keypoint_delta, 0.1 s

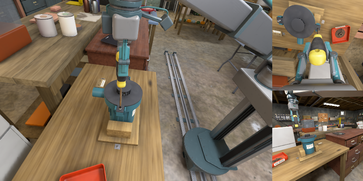R -16 204 306, 0 100 0, 17 0 -99, 34. Base. Camera 607, 8 69 72, 99 -11 0

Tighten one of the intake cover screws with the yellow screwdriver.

R501503499519500466483500537
